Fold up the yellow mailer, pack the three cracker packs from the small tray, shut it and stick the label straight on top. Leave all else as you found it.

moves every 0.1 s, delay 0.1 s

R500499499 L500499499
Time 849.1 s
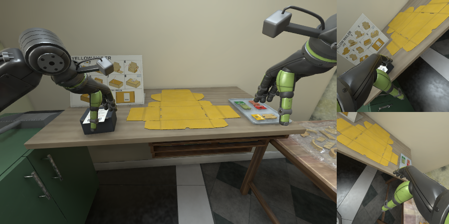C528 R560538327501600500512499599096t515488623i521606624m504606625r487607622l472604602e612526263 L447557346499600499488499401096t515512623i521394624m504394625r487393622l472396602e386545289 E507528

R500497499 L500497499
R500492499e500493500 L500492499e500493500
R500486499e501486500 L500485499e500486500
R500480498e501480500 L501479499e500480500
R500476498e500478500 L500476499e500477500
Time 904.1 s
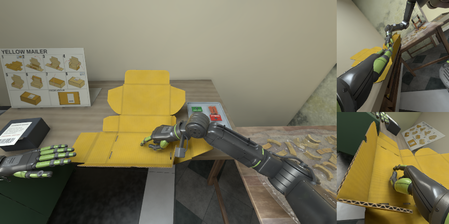C541 R488625335485599506409484537000t533578594i529617618m505540564r491537559l478538554e583600293 L400623306548587513417550477030t556396574i527356597m504346602r483355597l460377585e375597228 E497541

Ri498485505 L502499500
Ri498485506
Ri498484506
Li500501501
Ri498482506 Lt500504505i501507507m500517514r500506506l500501501
Ri498481506 Lt497511512i502515514m500571523r502544524l502517514
Ri498480507 Lt490517516i502527520m501606490r506592508l509559517
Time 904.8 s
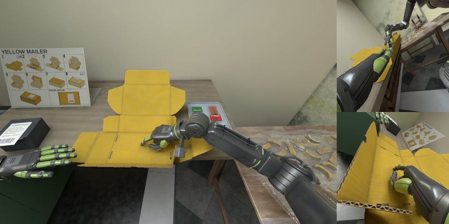C541 R488625335485599506409484537000t533578594i529615619m505540564r491537559l478538554e583600293 L400623306548587513417550477024t555399578i527361602m504358612r483360602l460378586e376597227 E497541

Ri498480507 Lt480520514m501586450r507596460l516582486
Ri498479507 Lt481512507m501540445r505558442l515562456
Ri498478506 Lt488507502i500508504l510525458
Ri497477506 Lt495503501m500501492l503501478
Lt500503501i500504502m500500494r500499494l501499493
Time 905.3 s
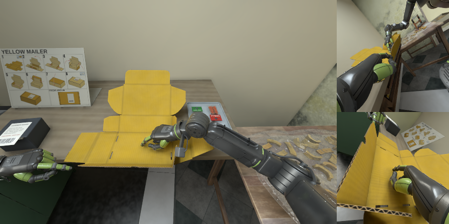C541 R488624335484599506409483537000t533578594i529612621m505540564r491537559l478538554e583600293 L400623306548587513417550477000t533419593i529388620m505460569r490463564l478464560e376597227 E497541

Ri497478505 Lr500499495l500499496
L505500499500499501500
L516501496500496502500
L527505495499494503500t499501500
L532512496499495504500
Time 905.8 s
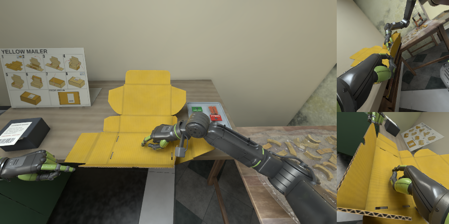C541 R488624335484599506409483537000t533578594i529610621m505540564r491537559l478538554e583600293 L404624305546588515416548474000t533422594i529390622m505460564r491462559l478462554e376598225 E497541

L529514500499498504500
Ri498480505 L519510508499502502500
L509501518499505501500
L503490529500509501500
L504482536500511501500
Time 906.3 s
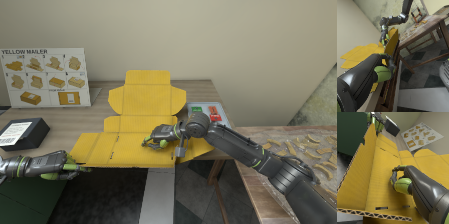C541 R488624336484599506409483537000t533578594i529609622m505540564r491537559l478538554e583600293 L414628310542590512414544475000t532422594i529390622m505460564r491462559l478462554e378601226 E497541

L514478538500510501500
L526480533500510502500
L536484522500510503500i499498499
Ri497481505 L540490510500508502500
Ri497482505 L538498497500507502500i500496498
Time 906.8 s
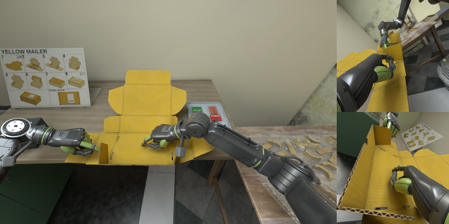C541 R488624335484598506409483537000t533578594i529609622m505540564r491537559l478538554e583600293 L426619325540591503409540492000t532422594i529393622m505460564r491462559l478462554e382600252 E497541

L532505489500505501500i500496498
L524508486500504500500
Ri497482504 L514507489
Ri497483504 L503502496i501499500
L492496504500498500500
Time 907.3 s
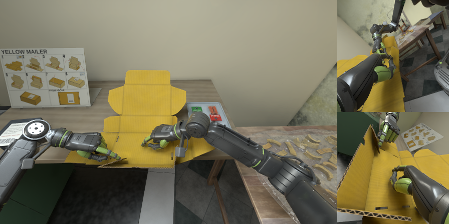C541 R488624335484598506409483537000t533578594i529609622m505540564r491537559l478538554e583600293 L438622320539592500408539499000t532422594i528389620m505460564r491462559l478462554e385604253 E497541

L481491511500496500500
L472490512500494500500
L467494505501492500500i501501501
L465500501501490499500i500501501
R504510498498501494500 L464504503500489499500i500502500
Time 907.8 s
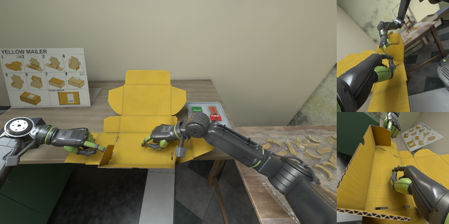C541 R487624335484598506409483537000t533578594i529609622m505540564r491537559l478538554e583600293 L425619324540592505409540490000t532422594i529389621m505460564r491462559l478462554e382601252 E497541

Ri498484504 L464506512500489499500
L465507526500491500500
L469506538500491500500
Ri498484503 L477505546500491500500
R505511499 L486504551500490500500
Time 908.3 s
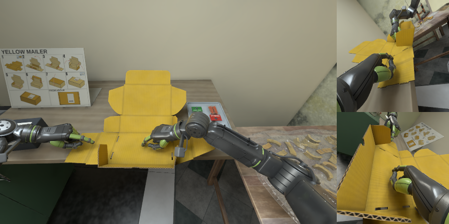C541 R488624335484599506409483538000t533578594i529609622m505540564r491537559l478538554e583600293 L406623337540591512413542473000t532422594i529391621m505460564r491462559l478462554e381599255 E497541

Ri498485503 L496503553500490502500
Ri497484504 L503503549499491504500
Ri497483504 L510503540498493505500
L515504528499495504500
Ri497482505 L520504515502499499500
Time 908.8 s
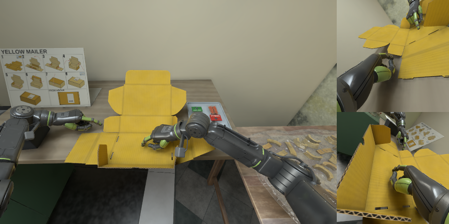C541 R488624335484599506409483538000t533578594i529610621m505540564r491537559l478538554e583600293 L405625361534593515417537459000t532422594i529391621m505460564r491462559l478462554e390593276 E497541

L520501503504501495500
L514493492503501494500
Ri497483505 L509485482502500496500i500501501e487511476
L510480472501497500500
L516480466499494502500i500499500
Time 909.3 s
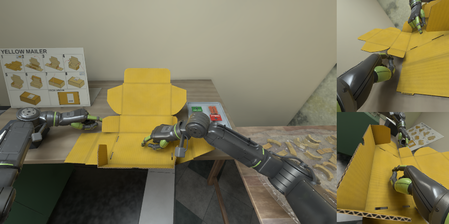C541 R488624335484599506409483538000t533578594i529609621m505540564r491537559l478538554e583600293 L413622358540590520420544460000t532422594i528392622m505460564r491462559l478462554e391596273 E497541

Ri497484505 L526482468498492504500
L537486475497491505500i501498499
L545493485496489505500i501498499
Ri497484504 L547500493495487505500
Ri497485504 L540506500496489504500i501497499
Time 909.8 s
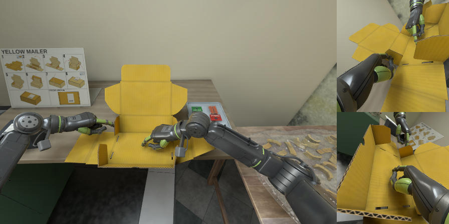C541 R488624335484599506409483538000t533578594i529610622m505540564r491537559l478538554e583600293 L429616346528594521425535444000t532422594i528391621m505460564r491462559l478462554e383601255 E497541

L529509505498492503500
Ri497484504 L516508505499495502500i501498500
L506504502499497501500
L492496496500499499500i501500500
L479489491502500498500i501499500
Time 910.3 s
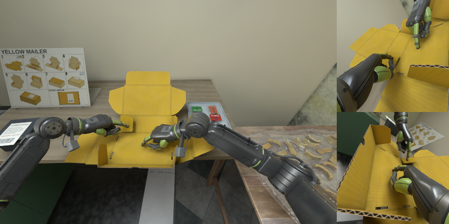C541 R488624335484599506409483537000t533578594i528610621m505540564r491537559l478538554e583600293 L439619347522595520430530435000t532422594i529388621m505460564r491462559l478462554e385603257 E497541

Ri498484504 L469491491504500497500
L465496495504500496500
L462498499503504496500i499500500
L460495501503509496500i499501500
R504510499 L459486500502516498500
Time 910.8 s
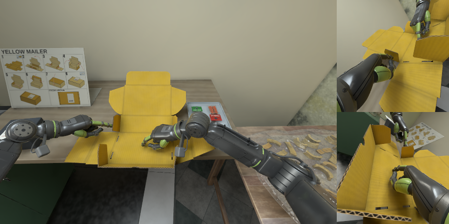C541 R488624335484599506409483538000t533578594i529610621m505540564r491537559l478538554e583600293 L421616344529592525430538439000t532422594i530387621m505460564r491462559l478462554e380600249 E497541

L460477497501521499500
L468475497501520500500i500502500
L478481497500515500500
L490490498499508501500
hold
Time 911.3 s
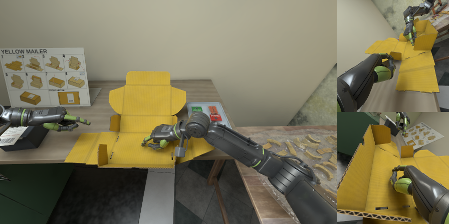C541 R488624335484599506409483538000t533578594i529610621m505540564r491537559l478538554e583600293 L404606343538591517417542464000t532422594i529390621m505460564r491462559l478462554e379592259 E497541

L501500500
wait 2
Lt505497500i500494498m500501506r500501501
Lt515490497i499483491m500496533r500503515l501503504
Lt520484491i498477486m499455561r497481552l497495532
Lt517480483i498477483m499396538r494427557l487458550
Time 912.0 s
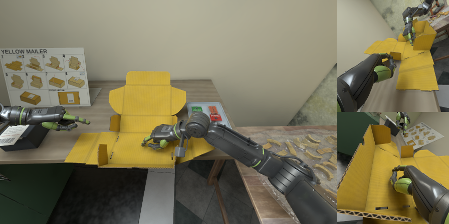C541 R488624335484599506409483538000t533578594i529610621m505540564r491537559l478538554e583600293 L404606343537591516416541464000t539419595i529383618m505462575r491464563l478463555e379592260 E497541

Lt511483481i498486488m499394502r492394520l486418528
Lt501489487m500435476r495414486l485422497
Lt498494493i500497496m500480484r498461478l490457481
Lt498498499m500494493r500489490l497487489
Ri497485505 L502498500499500499500t499500502l499496496
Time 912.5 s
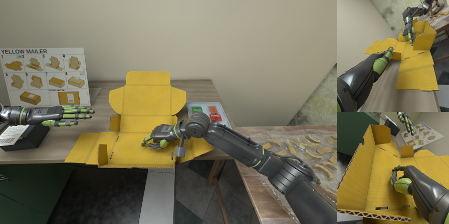C541 R488624335484599506409483538000t533578594i529610621m505540564r491537559l478538554e583600293 L404606343537591516416541464026t556396574i526362603m504350605r482359601l462381589e379592260 E497541

L509496501491501497500t500501501i500496496r500498498l499498498
L517494503482502495500t502501500
L524493505475503493500t501500499i500497496
Ri498486504 L527493506470504492500i500497496
L529493506469504492500
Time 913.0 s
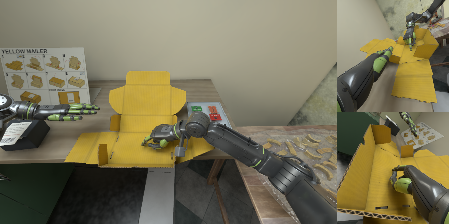C541 R488624335484599506409483538000t533578594i528610622m505540564r491537559l478538554e583600293 L410605343544590494418537457029t556397574i526359600m504347602r483355597l460377585e383589269 E497541

L529493505469504492500
L531493504469504492500t499500500
L533495504471504492500
Ri498487503 L539502503479503494500
L543508502488501497500
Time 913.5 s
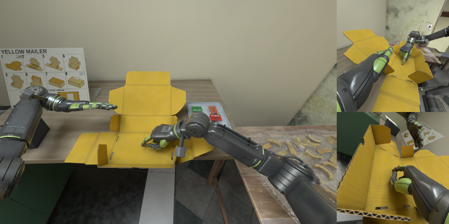C541 R488624335484599506409483538000t533578594i529610622m505540564r491537559l478538554e583600293 L426600344554564445419522445029t555396574i526359600m504347602r483355597l460377585e397584288 E497541

Ri497486504 L537510498497501498500
L525509495504501498500
L512511490511501498500
Ri497485504 L503514485517502497500e488519478
L498515482522504495500e487518476
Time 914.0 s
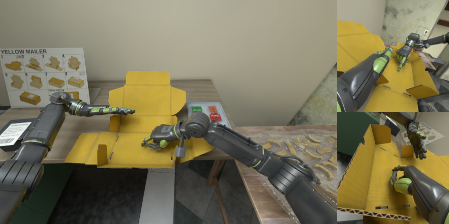C541 R488624335484599506409483538000t533578594i529611621m505540564r491537559l478538554e583600293 L442606342555559441418523447029t555396574i526358600m504347602r483355597l460377585e402592286 E497541

L498516482525506494500
Ri497485504 L499519483526508494500
L500520484525508495500l500501501
L500519485517506497500
L500517485507504498500
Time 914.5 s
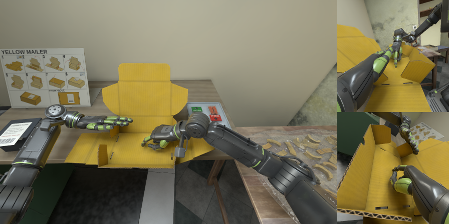C541 R488624335484599506409483538000t533578594i529610621m505540564r491537559l478538554e583600293 L442614335557575467418551474029t555396574i526358600m504347602r483355597l461376584e397602275 E497541

Ri498484505 L500515485l499502502
L500514486496501500500
L500511491
Ll497503503
hold
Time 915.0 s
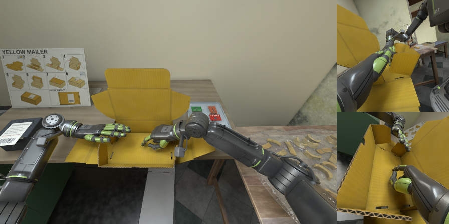C541 R488624336485599506409483538000t533578594i528611621m505540564r491537559l478538554e583600294 L441619328558577472418555482029t555396574i526358599m504347602r483355597l462376583e395606269 E497541

L501507501
R503509500i498483505 Li501496495l496503503
R503502500 Ll496503504
R503495500 Li501498497
R503492500i499484504 Li500498497
R503492499i499486502 Ll497503503
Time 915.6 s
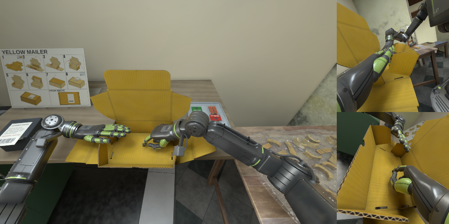C541 R488623335486599506409485538000t533578594i527604624m505540564r491537559l478538554e582599294 L442619328558577472418555483030t555396574i527356597m504347602r483355597l460376584e395606268 E497541

R502485496500502499500i500493501 Li500498497l497504504
R500476493501504501500i501500500
R499465488501505502500i501511498
R498459484501506502500i501513497 Li500498498l497503503
R495466482501506503500i501511497
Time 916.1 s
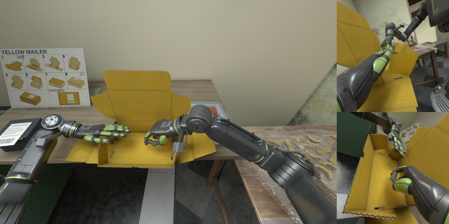C541 R488612332486599507411485542000t533578594i528596625m505540564r491537559l478538554e582596296 L441619328558577473418555483029t555396574i526358599m504347602r483355597l460377585e395606268 E497541

R490477479502505504500i501509497 Li500498497l497503503
R483490473503503505500 Li500498497
R475499466504502506500 Li500500499
R470504461504502507500 Li500501501
R468505459505503508500
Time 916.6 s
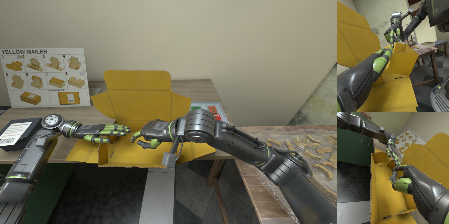C541 R480602319479597513416475548000t533578594i529610621m505540564r491537559l478538554e578598297 L441619328558577472418555483030t555396574i527355595m504347602r483355597l460377585e395606268 E497541

R468508459505505508500
R468510460505507508500
R470511465505508508500
R474512471506508508500
R481518482507511508500
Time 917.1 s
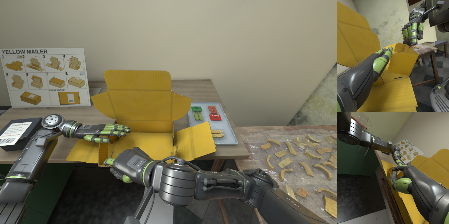C541 R463607298467591524426459553000t533578594i529610621m505540564r491537559l478538554e560613289 L442619328558577472418555483030t555396574i526357597m504347602r483355597l460377585e395606268 E497541

R487525492509514509500e493526466
R491530499510516510500e500524463
R494531503510517510500e502521463
R499522508509513508500e504513475 Ll498503503
R503509514506508505500e505504491
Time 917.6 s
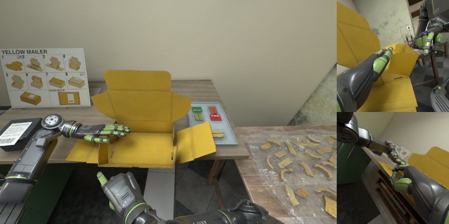C541 R455620294462580546449440562000t533578594i529610621m505540564r491537559l478538554e556626271 L442619328558577472418555483030t555396574i526357597m504347602r483355597l459377585e395606268 E497541

R506497520502505502500
R505489523498502499500 L501508500495500501500
R504486521495501496500 L501510502500500501500l499503503
R503487518493501495500 L501512503505500501500t503501500
R502491513495501496500i498506498 L502514503508500501500t504502502
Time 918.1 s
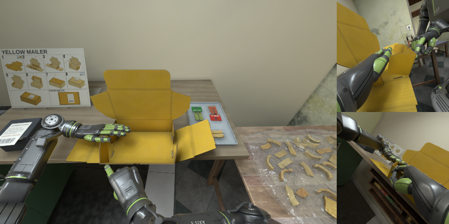C541 R457619302464579550455438564000t533578594i530602624m505540564r491537559l478538554e556625272 L441619329558577474418555483028t551394573i526357597m504347602r483355597l459378586e395606269 E497541

Ri498510497 L504515502510501501500t507503503
Ri498512497 L508515500508501501500t508504503
R500498503i498510497 L512511501505499501500t506504503l500501501
R500498502i499511496 L512508502502499501500t502502501
R501499502i500512496 L511508503501500501500t501500500
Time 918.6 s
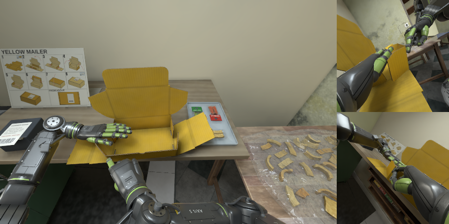C541 R458618305467582547453443567000t533578594i528606623m505540564r491537559l478538554e554624275 L443622332558580487419557493030t557397575i526357597m504347602r483355597l459378586e397608267 E497541

Ri501510496 L507507502t499499499l501502502
R501499501i501507497 Lt498499499
Ri501503498
Ri501502499 Ll500502502
Ri501500499 Ll500501502
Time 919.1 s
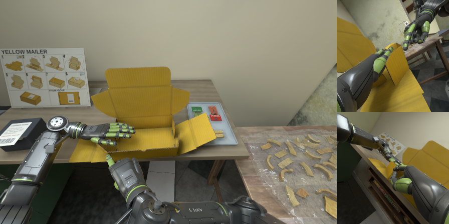C541 R457617306468582547453443567000t533578594i528615619m505540564r491537559l478538554e554624275 L446623333558581490418558494030t555396574i526357597m504347602r483355597l460379586e398608267 E497541

Ri501500500
R502500500500499500500i501500500 L502504497495501501500
R505501501501497501500i501500500 L502501494488501500500l500501501
R509502502501496502500i501499500 L502498492482501499500
R511504503502495502500i500498501 L502496491480501499500l500500501
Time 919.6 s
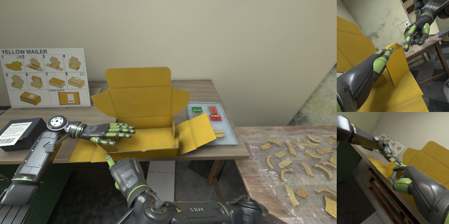C541 R458617306466581547452442566000t533578594i530614620m505540564r491537559l478538554e556624275 L446622332558580486419558492030t555396574i526357597m504347602r483355597l460378586e398608268 E497541

R511504504502495502500e524494505 L502495491480500500500l500501502
R510503503502496502500i498497501 L502495492480500500500
R507501501501497501500i498497501 L501497493482501499500l499501501
L501500495l499501501
R501500500i499498501
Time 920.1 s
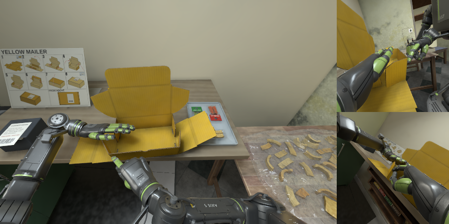C541 R462619307460579547449438560000t533578594i529611621m505540564r491537559l478538554e567621276 L446617328560572464420555476030t555396574i526357597m504347602r483355597l461376584e398606270 E497541

L501505498495500501500
Ll498502502
R501499500i500501500
Ll498503503
R501499501500499500500 Ll499503504
